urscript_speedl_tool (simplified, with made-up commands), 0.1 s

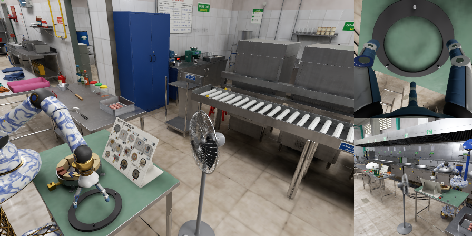R -395 790 722, 0 100 1, 68 0 73, 142, tips 0 -82 146, 71 41 147, -71 41 147. Base. Camera 880, 1 44 90, 100 -3 0

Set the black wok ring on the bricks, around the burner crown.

speedl(in_tool([-0.008, -0.001, 0.079, 0.00, 0.00, 0.00]), a=5)
rq_move(0)
set_thumb([0.000, 0.000, 0.000])
set_index([0.000, 0.000, 0.000])
set_middle([0.000, 0.000, 0.000])
set_base([0.000, 0.000, 0.00])
